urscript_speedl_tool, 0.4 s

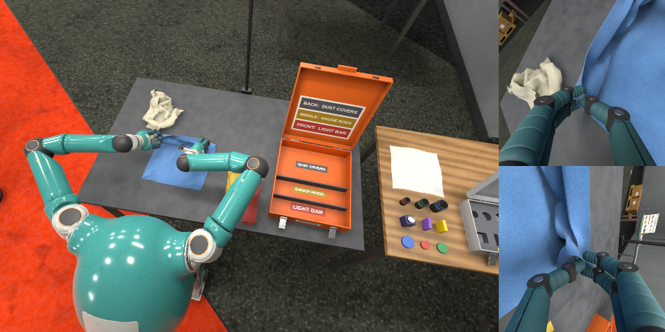R -161 1065 664, 23 61 76, 18 -79 58, 0, tips 0 -3 141, 12 9 144, -12 4 144. L -380 1050 685, 33 73 60, 32 51 -80, 0, tips 0 1 145, 12 -2 146, -12 -6 147. Base. Camera 1124, 4 89 46, 100 -5 0

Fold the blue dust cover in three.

speedl(in_tool([0.003, 0.018, -0.013, -0.03, 0.04, -0.13]), a=5) # right
rq_move(255) # right
set_thumb([0.000, 0.000, 0.000]) # right
set_index([0.000, 0.000, 0.000]) # right
set_middle([0.000, 0.000, 0.000]) # right
speedl(in_tool([0.011, -0.012, -0.015, 0.00, 0.00, 0.00]), a=5) # left
rq_move(254) # left
set_thumb([0.000, 0.000, 0.000]) # left
set_index([0.000, 0.000, 0.000]) # left
set_middle([0.000, 0.000, 0.000]) # left
set_base([0.000, 0.000, 0.000])
